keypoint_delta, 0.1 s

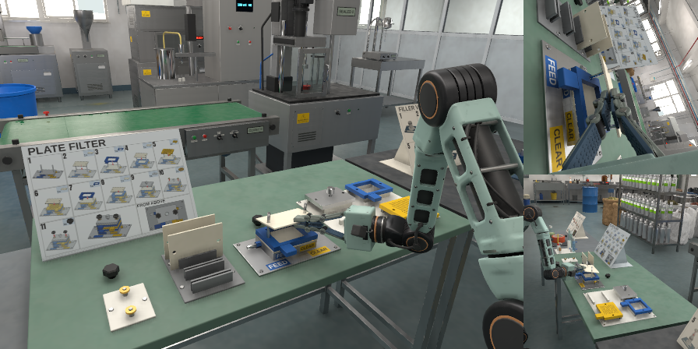R 117 480 835, -88 17 44, -10 -98 19, 3. Base. Camera 577, 1 39 92, 100 -2 0

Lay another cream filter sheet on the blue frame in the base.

R499519501500500500500508498
